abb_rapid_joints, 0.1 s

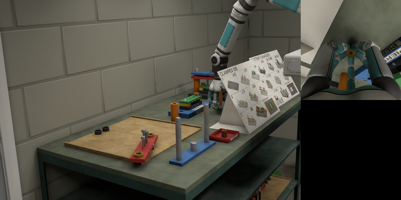R joints 17 60 90 0 30 -1, 598 -165 28, 0 0 -100, 96 -28 0, 22, tips 0 -19 146, 17 -6 145, 11 15 145, -11 16 145, -18 -6 146. Torso joints 863. Base. Camera -247 1588 544, 58 -78 -23, -81 -58 -4
MoveAbsJ [17.1,60.1,90.1,0.1,29.8,-1.2], vmax, fine, tool0;
g_MoveTo 22.3;
Set_thumb [0.0,-18.7,145.7];
Set_index [17.4,-5.8,144.8];
Set_middle [11.0,15.4,145.5];
Set_ring [-11.0,16.4,145.5];
Set_little [-17.7,-5.7,145.7];
Set_torso [863.1];
Set_base [0.0,0.0,0.0];

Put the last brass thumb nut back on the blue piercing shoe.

MoveAbsJ [16.6,57.2,91.0,0.4,31.7,-13.5], vmax, fine, tool0;
g_MoveTo 7.3;
Set_thumb [0.0,-10.0,141.4];
Set_index [8.1,-1.9,139.7];
Set_middle [3.9,5.3,139.4];
Set_ring [-6.0,4.4,138.5];
Set_little [-5.4,-1.7,138.6];
